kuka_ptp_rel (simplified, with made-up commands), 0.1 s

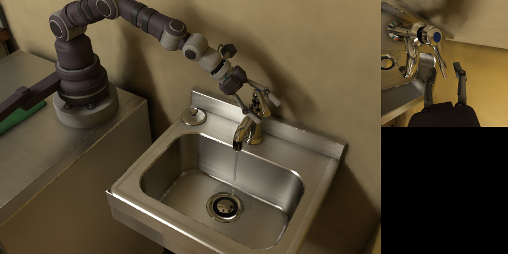R joints 5 54 7 61 -10 18 59, 486 43 1021, 73 23 -64, 50 47 73, 40. Camera 688 -552 1513, -40 63 -66, 85 53 -1

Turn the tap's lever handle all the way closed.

PTP_REL {A1 -0.07, A2 -0.01, A3 0.01, A4 -0.13, A5 0.06, A6 0.12, A7 0.05}
